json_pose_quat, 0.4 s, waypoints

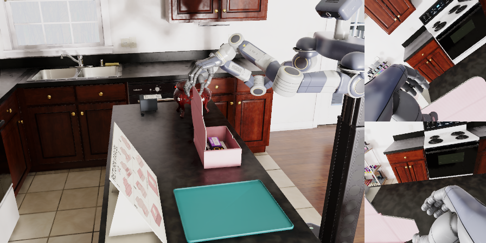R 653 -221 241, 18 69 -70, 97 -25 0, 45, tips 15 16 124, 21 77 125, 4 76 126, -13 77 121, -27 80 109. L 663 -4 348, 26 1 -97, -97 -1 -26, 45, tips 15 -17 124, 21 -77 125, 4 -77 125, -13 -77 121, -27 -80 109. Base. Camera 904 1427 750, -10 -92 -37, -99 12 -2
{"right": {"position": [0.653, -0.221, 0.241], "rotation": [0.236, -0.728, -0.567, -0.304], "gripper": 0.045, "thumb": [0.015, 0.016, 0.124], "index": [0.021, 0.077, 0.125], "middle": [0.004, 0.076, 0.126], "ring": [-0.013, 0.077, 0.121], "little": [-0.027, 0.080, 0.109]}, "left": {"position": [0.663, -0.004, 0.348], "rotation": [0.095, -0.707, 0.695, -0.089], "gripper": 0.045, "thumb": [0.015, -0.017, 0.124], "index": [0.021, -0.077, 0.125], "middle": [0.004, -0.077, 0.125], "ring": [-0.013, -0.077, 0.121], "little": [-0.027, -0.080, 0.109]}, "base": [0.000, 0.000, 0.000]}

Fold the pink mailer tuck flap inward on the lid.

{"right": {"gripper": 0.046, "middle": [0.004, 0.077, 0.125], "ring": [-0.013, 0.078, 0.121]}, "left": {"position": [0.664, -0.004, 0.304], "gripper": 0.019, "thumb": [0.015, -0.031, 0.124], "index": [0.021, -0.063, 0.126], "middle": [0.004, -0.062, 0.125], "ring": [-0.013, -0.061, 0.121], "little": [-0.027, -0.065, 0.109]}}
